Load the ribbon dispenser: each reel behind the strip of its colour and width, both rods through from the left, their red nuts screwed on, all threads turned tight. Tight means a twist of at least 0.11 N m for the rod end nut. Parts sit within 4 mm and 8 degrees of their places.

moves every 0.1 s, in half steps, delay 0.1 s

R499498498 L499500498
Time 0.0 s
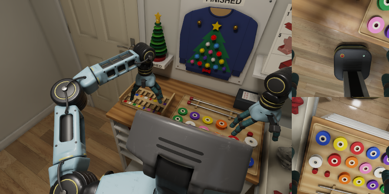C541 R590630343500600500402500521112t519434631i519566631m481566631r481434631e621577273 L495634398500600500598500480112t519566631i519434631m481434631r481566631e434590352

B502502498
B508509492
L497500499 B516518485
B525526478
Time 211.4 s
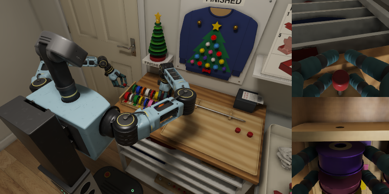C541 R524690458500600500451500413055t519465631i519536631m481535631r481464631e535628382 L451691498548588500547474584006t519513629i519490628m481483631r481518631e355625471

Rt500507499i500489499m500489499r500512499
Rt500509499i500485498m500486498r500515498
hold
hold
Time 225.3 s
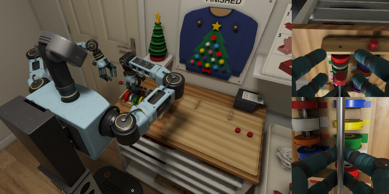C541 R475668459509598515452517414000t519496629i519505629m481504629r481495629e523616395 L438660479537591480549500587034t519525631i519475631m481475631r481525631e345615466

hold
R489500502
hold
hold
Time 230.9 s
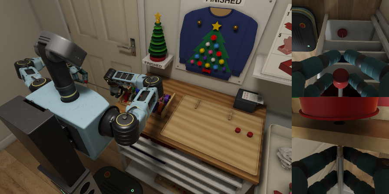C541 R445693476501593538454534418000t519494631i519508630m481507630r481493630e504629408 L375691514537591480549500587003t519512629i519493628m481483631r481518631e328626455

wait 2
R500496496r500503499 L501496495
L503496493
R500496496 L506496494
L508496493
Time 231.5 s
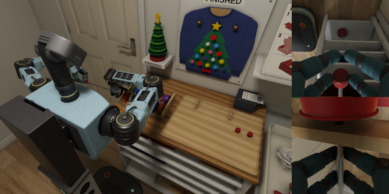C541 R445693476501593538454534418000t519494630i519507631m481507630r481493630e504629408 L375691514537591480549500587003t519512629i519493628m481483631r481518631e328626455

L511496491
L513496490
L514498489
L513498490
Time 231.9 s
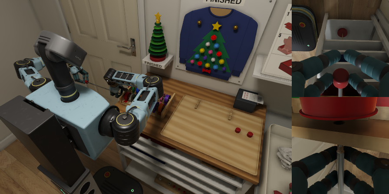C541 R445693476501593538454534418000t519494630i519507631m481507630r481494630e504629408 L377691513537591480549500587003t519512629i519493628m481483631r481518631e327626455

L513498490
L513496490
L511496491
L508498493
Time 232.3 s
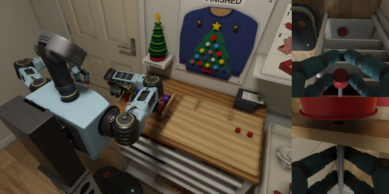C541 R445693476501593538454534418000t519494630i519507631m481507630r481494630e504629408 L379691512537591480549500587003t519512629i519493628m481483631r481518631e327626455

L508498493
L508498493
L508498493
L508498493
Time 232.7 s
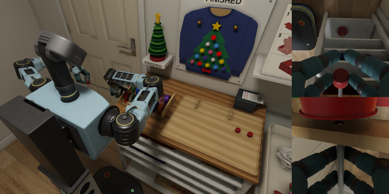C541 R445693476501593538454534418000t519494630i519507631m481507630r481494630e504629408 L380691511537591480549500587003t519512629i519493628m481483631r481518631e327626454

L506498494
L506496494
L508496493
hold
